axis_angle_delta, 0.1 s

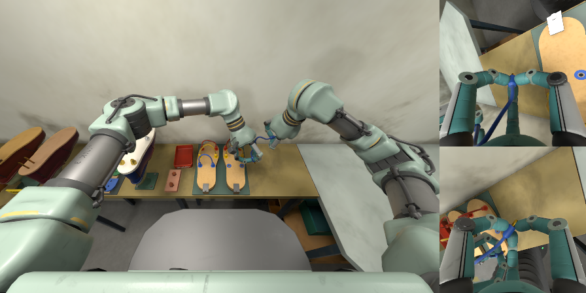R 505 -208 167, 33 4 -94, -78 -55 -30, 12, tips 0 -16 132, 11 6 132, -12 6 131. L 436 -132 121, -35 -47 -81, -19 89 -43, 7, tips 0 12 132, 11 -7 131, -9 -5 131. Base. Head 0 49. Camera 105 -1 581, 66 0 -75, 0 -100 0

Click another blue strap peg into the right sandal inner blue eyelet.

right position: -0.9 1.8 -1.1; rotation: 0.68 0.28 -0.68 10.3; gripper: 0.0; thumb: 0.0 0.5 -0.3; index: 0.0 -0.3 -0.1; middle: 0.1 -0.3 -0.1
left position: 0.2 2.6 0.1; rotation: 0.36 -0.62 -0.70 10.1; gripper: 0.0; thumb: 0.0 -1.1 -0.8; index: -1.4 0.8 -1.1; middle: 1.4 0.8 -1.1
base: 0.0 0.0 0.0
